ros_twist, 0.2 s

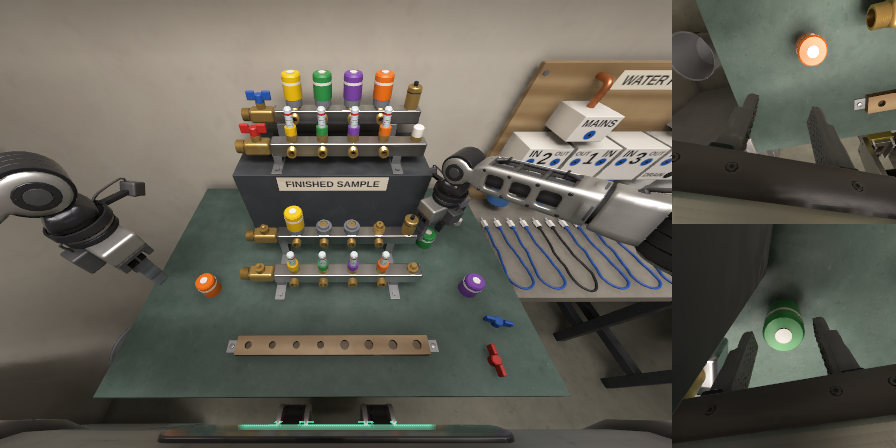R 488 -251 857, 0 0 -100, 43 -90 0, 57. L 318 352 953, 0 0 -100, -42 -91 0, 51. Base. Head 0 50. Camera 117 0 1331, 64 0 -77, 0 -100 0

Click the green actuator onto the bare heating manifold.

right_twist: {linear: {x: 0.001, y: 0.002, z: -0.082}, angular: {x: -0.02, y: 0.00, z: 0.00}}
right_gripper: {position: 0.057}
left_twist: {linear: {x: 0.000, y: 0.000, z: 0.000}, angular: {x: 0.00, y: 0.00, z: 0.00}}
left_gripper: {position: 0.051}
cmd_vel: {linear: {x: 0.000, y: 0.000}, angular: {z: 0.00}}
head: {pan: 0.00, tilt: 0.00}
